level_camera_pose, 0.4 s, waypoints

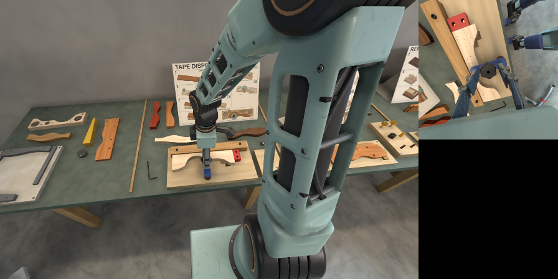R -12 577 372, 0 100 0, 7 0 -100, 55. Base. Camera 680, 0 78 62, 100 0 0
R497644343500600500507500400055 B500500500

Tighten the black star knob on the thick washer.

R497644343500600500582500443055
